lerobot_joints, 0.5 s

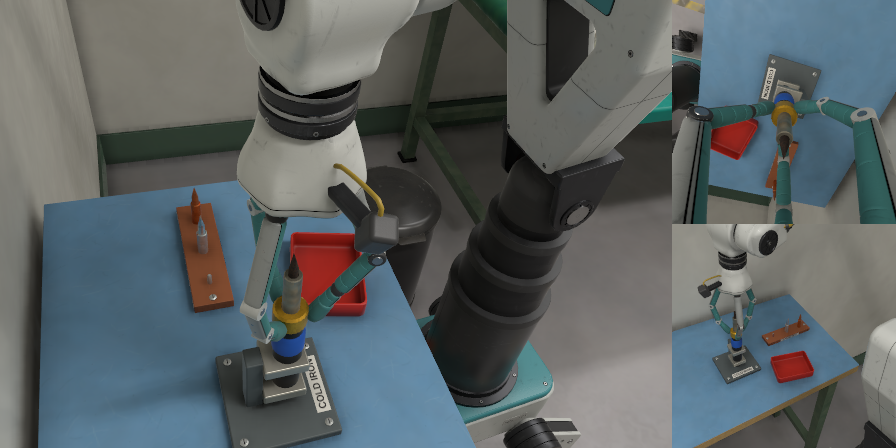R joints 121 4 -96 111 111 -78 121, 428 167 145, 0 0 -100, 95 -30 0, 25, tips 0 -18 199, 16 10 199, -17 9 199. Torso joints 257. Camera 543 452 565, -32 -63 -71, -93 36 10
{"j1.pos": 121.3, "j2.pos": 3.7, "j3.pos": -96.2, "j4.pos": 110.6, "j5.pos": 111.3, "j6.pos": -77.8, "j7.pos": 120.7, "grip.pos": 14, "thumb_x.pos": 0.0, "thumb_y.pos": -18.3, "thumb_z.pos": 199.0, "index_x.pos": 16.2, "index_y.pos": 10.2, "index_z.pos": 199.0, "middle_x.pos": -16.6, "middle_y.pos": 9.1, "middle_z.pos": 199.4, "t1.pos": 257.0}

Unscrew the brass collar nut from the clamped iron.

{"j1.pos": 113.7, "j2.pos": 4.6, "j3.pos": -89.7, "j4.pos": 110.6, "j5.pos": 106.2, "j6.pos": -85.7, "j7.pos": 47.6, "grip.pos": 5, "thumb_x.pos": 0.0, "thumb_y.pos": -3.2, "thumb_z.pos": 193.9, "index_x.pos": -0.9, "index_y.pos": -1.9, "index_z.pos": 191.9, "middle_x.pos": 4.3, "middle_y.pos": -0.9, "middle_z.pos": 191.3, "t1.pos": 256.9}
